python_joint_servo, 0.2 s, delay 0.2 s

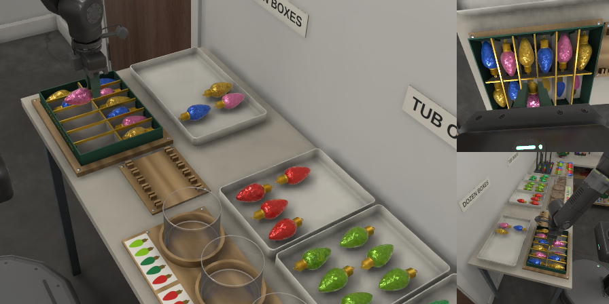R joints -24 43 108 -1 28 25, 442 98 857, 1 0 -100, 0 -100 0, 19. Torso joints 490. Base. Camera 54 -1092 1722, 42 63 -66, 85 -53 4
arm.servo_j([-0.420, 0.747, 1.891, -0.012, 0.497, 0.431])
arm.gripper.move(0.019)
torso.move(0.490)
base.move(0.000, 0.000, 0.000)

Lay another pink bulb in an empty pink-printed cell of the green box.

arm.servo_j([-0.467, 0.766, 1.938, 0.001, 0.435, 0.467])
arm.gripper.move(0.017)
